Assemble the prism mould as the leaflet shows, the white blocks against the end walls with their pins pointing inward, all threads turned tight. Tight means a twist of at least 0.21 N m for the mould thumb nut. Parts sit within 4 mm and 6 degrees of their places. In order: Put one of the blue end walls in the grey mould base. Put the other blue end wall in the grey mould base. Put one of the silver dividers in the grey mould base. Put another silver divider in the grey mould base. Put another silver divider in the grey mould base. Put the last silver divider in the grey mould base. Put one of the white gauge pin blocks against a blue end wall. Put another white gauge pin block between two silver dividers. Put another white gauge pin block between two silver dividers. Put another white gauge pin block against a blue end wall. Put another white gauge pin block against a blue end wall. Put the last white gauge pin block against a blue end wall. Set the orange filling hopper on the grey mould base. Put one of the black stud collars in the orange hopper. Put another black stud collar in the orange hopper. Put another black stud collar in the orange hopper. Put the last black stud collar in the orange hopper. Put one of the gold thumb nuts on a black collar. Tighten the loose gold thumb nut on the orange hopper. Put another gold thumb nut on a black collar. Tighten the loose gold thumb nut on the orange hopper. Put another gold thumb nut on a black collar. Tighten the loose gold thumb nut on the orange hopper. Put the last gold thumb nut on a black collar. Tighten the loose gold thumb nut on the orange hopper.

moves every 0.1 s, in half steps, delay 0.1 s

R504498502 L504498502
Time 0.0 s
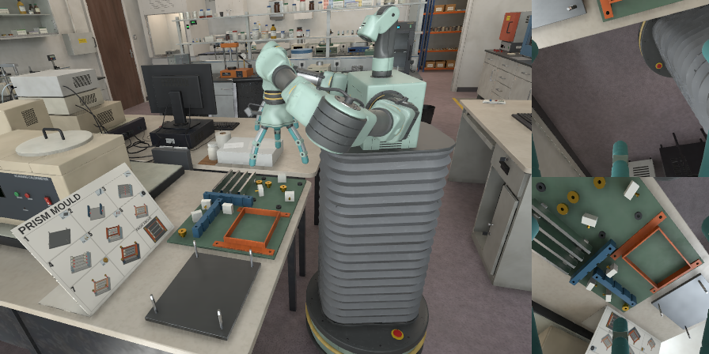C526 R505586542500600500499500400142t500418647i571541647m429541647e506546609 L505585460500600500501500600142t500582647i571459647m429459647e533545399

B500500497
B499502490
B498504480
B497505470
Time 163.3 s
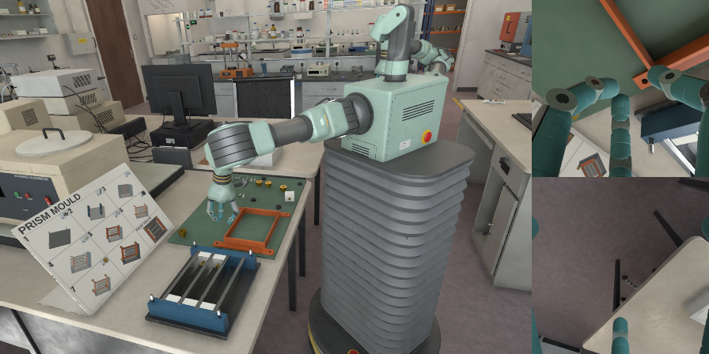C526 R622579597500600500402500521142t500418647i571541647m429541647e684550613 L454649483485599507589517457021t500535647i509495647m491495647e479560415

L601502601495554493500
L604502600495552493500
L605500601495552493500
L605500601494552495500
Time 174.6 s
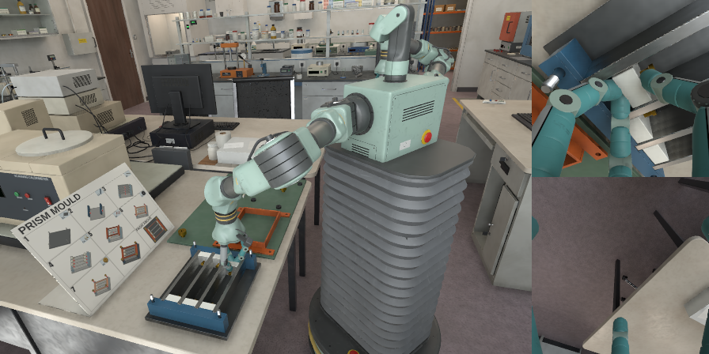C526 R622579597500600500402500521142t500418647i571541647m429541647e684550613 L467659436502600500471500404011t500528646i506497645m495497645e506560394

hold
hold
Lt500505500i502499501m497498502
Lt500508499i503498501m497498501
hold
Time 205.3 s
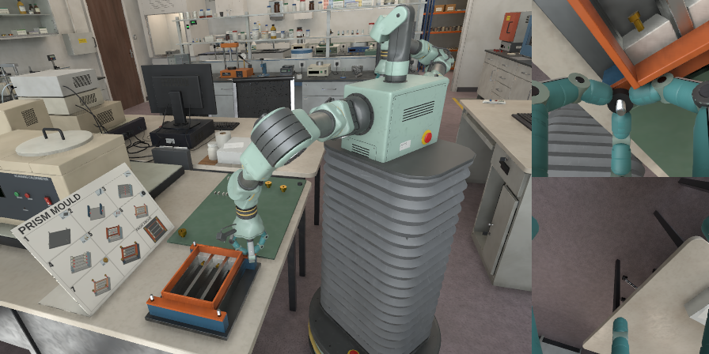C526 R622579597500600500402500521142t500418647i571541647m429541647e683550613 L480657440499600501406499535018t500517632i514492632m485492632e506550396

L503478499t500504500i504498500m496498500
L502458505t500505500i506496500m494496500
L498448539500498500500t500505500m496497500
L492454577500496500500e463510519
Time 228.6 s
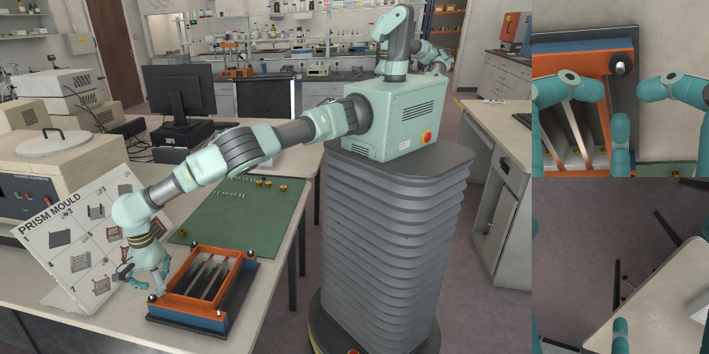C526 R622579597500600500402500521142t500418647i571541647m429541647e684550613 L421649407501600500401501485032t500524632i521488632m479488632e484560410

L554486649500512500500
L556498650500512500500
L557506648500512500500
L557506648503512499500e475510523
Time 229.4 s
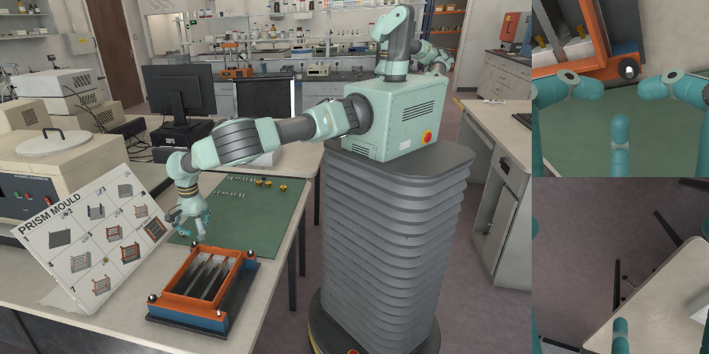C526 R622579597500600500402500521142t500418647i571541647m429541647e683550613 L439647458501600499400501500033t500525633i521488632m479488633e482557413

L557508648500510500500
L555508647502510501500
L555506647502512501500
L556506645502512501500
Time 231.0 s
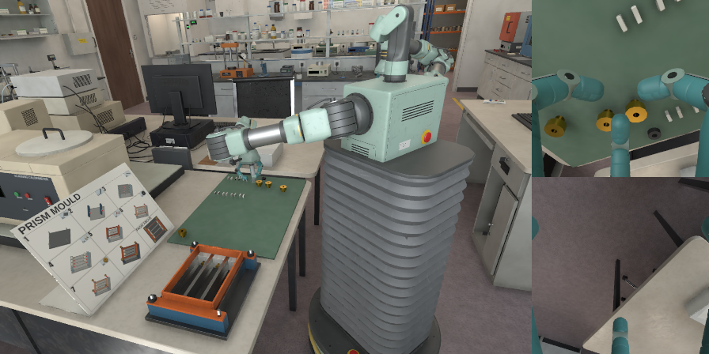C526 R623579597500600500402500521142t500418647i571541647m429541647e684550613 L476654563501600499404501527033t500525633i521488632m479488633e462587495

L544508619502510501500
L539508603502508501500
L530508578502506501500
L520508553
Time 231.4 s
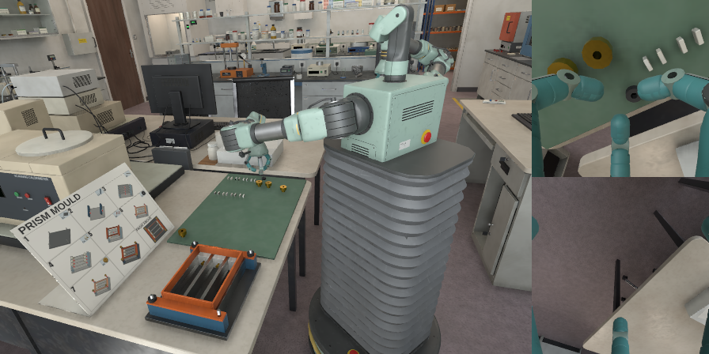C526 R623579597500600500402500521142t500418647i571541647m429541647e684550613 L484656585501600499406501533033t500525633i521488632m479488633e470589517

L511506526
L504502509
hold
hold
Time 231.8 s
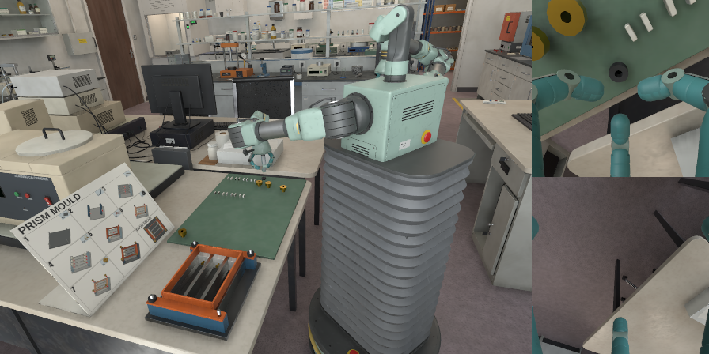C526 R623579598500600500402500521142t500418647i571541647m429541647e684550613 L487658592500600499406500534033t500525633i521488632m479488633e474589523

hold
L499498497500502500500
hold
L500506496
L504524493
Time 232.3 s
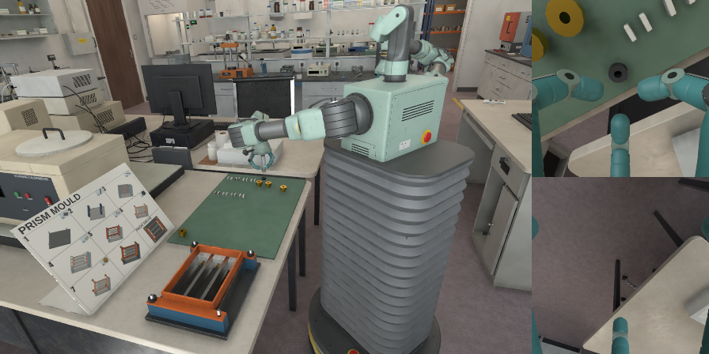C526 R623579597500600500402500521142t500418647i571541647m429541647e684550613 L487658592500600499406500535033t500525633i521488632m479488633e474589523

L504544493
L501556494502502501500
L500554496
L500542496
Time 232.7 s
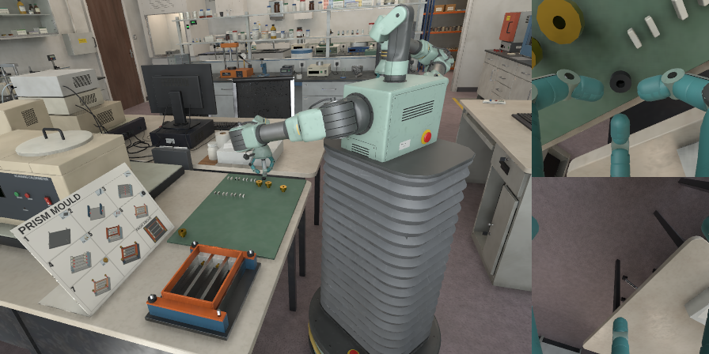C526 R623579597500600500402500521142t500418647i571541647m429541647e684550613 L487664592500600499406500535033t500525633i521488632m479488633e475593523

L502526496
hold
hold
Li501499500
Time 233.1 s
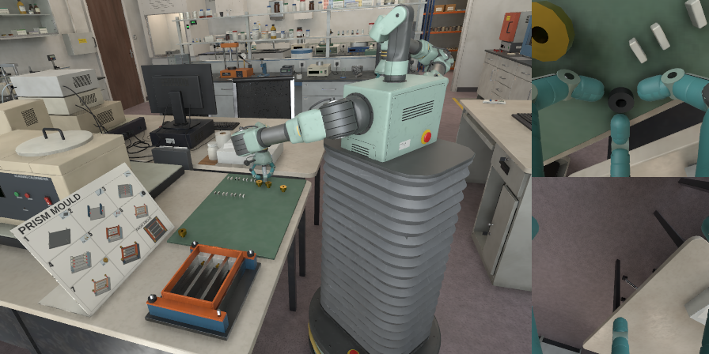C526 R623579597500600500402500521142t500418647i571541647m429541647e684550613 L487670592500600500407500536033t500525633i521488632m479487632e477597523

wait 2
Lt500491500i493504500m507504500
Lt500488500i490506500m510506500
Li490506500m510506500
Lt500500499i498501499m502501499
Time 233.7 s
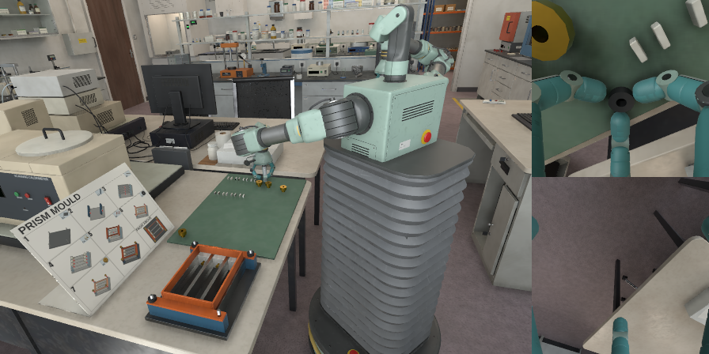C526 R623579597500600500402500521142t500418647i571541647m429541647e684550613 L487670592500600500407500536022t500518633i517490633m483490633e477597523

Lt500500498i497502497m503502497
Li497501496
L499494497t500496498i496502497m505503497
L499482497t500497499i496502499m504502498
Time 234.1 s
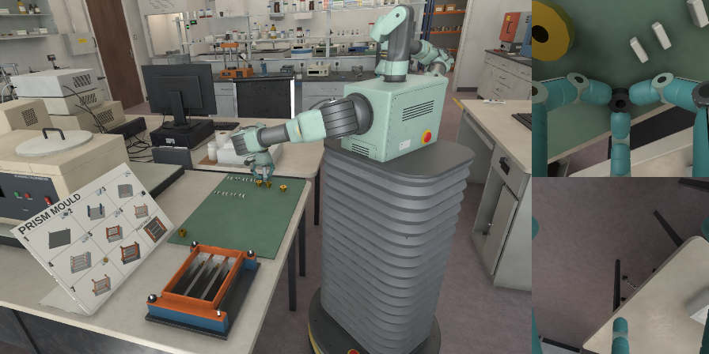C526 R623579597500600500402500521142t500418647i571541647m429541647e684550613 L487670592500600500407500536018t500517632i515492632m485492632e477597523

L497464492
L496444482
L492432453i496502498
L487428417500498500500
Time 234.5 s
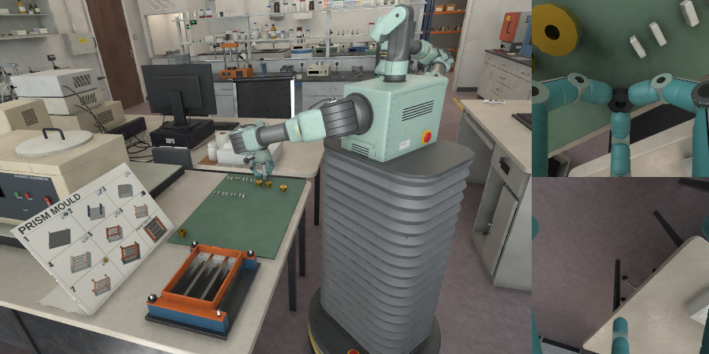C526 R623579598500600500402500521142t500418647i571541647m429541647e684550613 L487666591500600500407500536017t500516632i515492632m485492632e475594522

L480436377
L476450355
L475468343499498497500
L476480341
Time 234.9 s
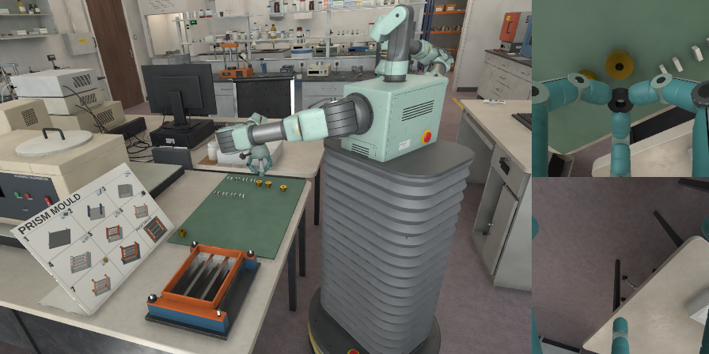C526 R623579597500600500402500521142t500418647i571541647m429541647e684550613 L484654573499600501406499535017t500516632i515492632m485492632e465588505

L476486341
L476488341498498499500
L476488341
L476490341
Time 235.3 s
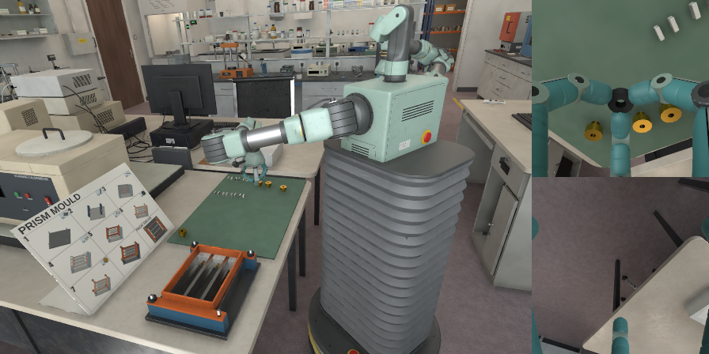C526 R623579597500600500402500521142t500418647i571541647m429541647e684550613 L480652545500600500406500534017t500516632i515492632m485492632e459584478

L476488341500498500500
L476490341
L476488341498496499500
L475488343
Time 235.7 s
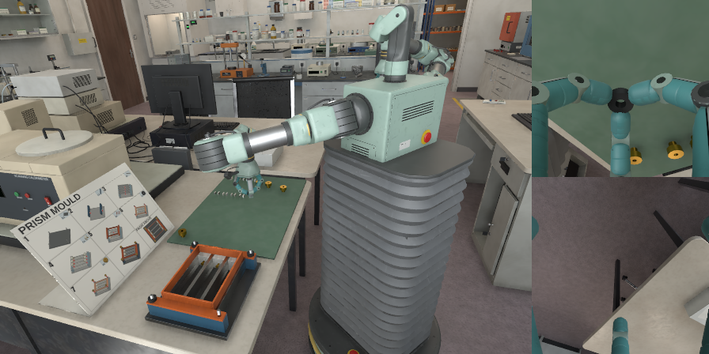C526 R622579597500600500402500521142t500418647i571541647m429541647e684550613 L475650518500600500406500533017t500516632i515492632m485492632e461577450

L477488344
L478488342500498500500
L478488342i496503497
L476488341499498502500e593426393
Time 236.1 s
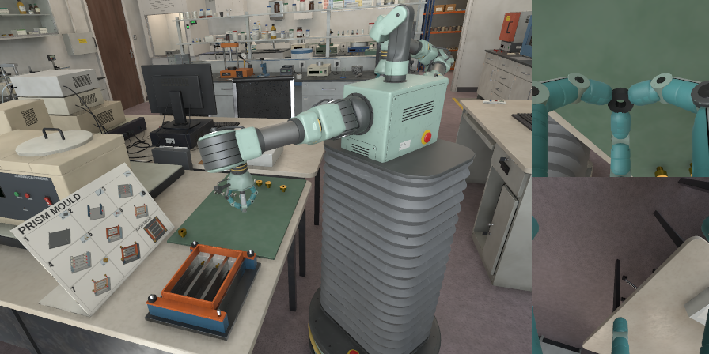C526 R622579597500600500402500521142t500418647i571541647m429541647e684550613 L471649490501600500405501532017t500516632i515492632m485492632e472565424

L475488343e595434407
L477488344500498500500
L477488344500498500500
L475490343500496500500t500498499i498502498m502502499
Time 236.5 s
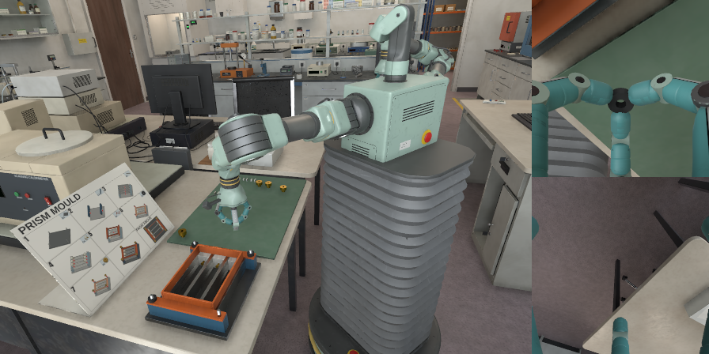C526 R622579597500600500402500521142t500418647i571541647m429541647e684550613 L466647462500600500405500531017t500516632i515492632m485492632e489552406

L475488343e581462456
L475488343e573472463
L477488347499498502500e566482468
L477490351e550490476
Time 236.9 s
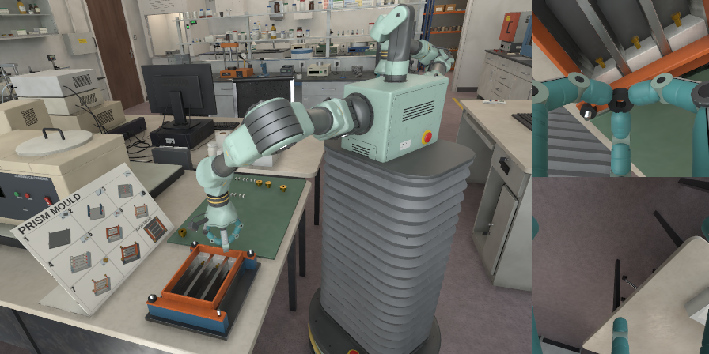C526 R622579597500600500402500521142t500418647i571541647m429541647e684550613 L462645435501600500404501529017t500516632i515492632m485492632e504545398

L481492362e539498482
L483494376e528506485
L486496401
L490500427
